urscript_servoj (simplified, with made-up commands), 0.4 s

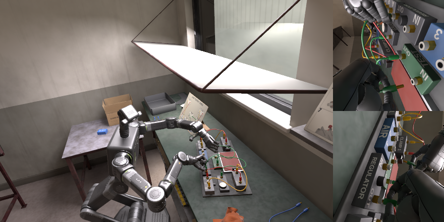R joints 90 48 -80 117 40 -56 -4, 588 -130 72, 70 -26 -67, 37 93 1, 0, tips 14 36 106, 18 58 111, 6 44 63, -10 43 56, -22 42 51. L joints 91 25 -71 80 73 -46 -53, 692 19 102, 73 -1 -68, 1 100 0, 0, tips 17 -36 105, 19 -56 107, 7 -45 62, -10 -43 56, -22 -42 51. Torso joints 174. Base. Camera 479 -1202 1025, -8 90 -42, 99 3 -13
right: servoj([1.5772, 0.8353, -1.3999, 2.0419, 0.6907, -0.9738, -0.0709])
right: rq_move(254)
right: set_thumb([0.014, 0.036, 0.106])
right: set_index([0.018, 0.058, 0.111])
right: set_middle([0.006, 0.044, 0.063])
right: set_ring([-0.010, 0.043, 0.056])
right: set_little([-0.022, 0.042, 0.051])
left: servoj([1.5910, 0.4434, -1.2462, 1.3979, 1.2684, -0.8020, -0.9289])
left: rq_move(255)
left: set_thumb([0.017, -0.036, 0.105])
left: set_index([0.019, -0.056, 0.107])
left: set_middle([0.007, -0.045, 0.062])
left: set_ring([-0.010, -0.043, 0.056])
left: set_little([-0.022, -0.042, 0.051])
set_torso([0.174])
set_base([0.000, 0.000, 0.0000])

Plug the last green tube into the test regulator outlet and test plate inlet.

right: servoj([1.5644, 0.8362, -1.4108, 2.0362, 0.6895, -0.9699, -0.0713])
right: rq_move(255)
right: set_thumb([0.021, 0.058, 0.092])
right: set_index([0.024, 0.034, 0.092])
right: set_ring([-0.010, 0.043, 0.055])
right: set_little([-0.021, 0.041, 0.051])
left: servoj([1.5937, 0.4424, -1.2456, 1.3975, 1.2689, -0.8042, -0.9285])
left: rq_move(254)
left: set_thumb([0.021, -0.055, 0.093])
left: set_index([0.023, -0.036, 0.093])
left: set_middle([0.007, -0.044, 0.063])
left: set_ring([-0.011, -0.042, 0.056])
set_base([0.000, 0.000, 0.0001])
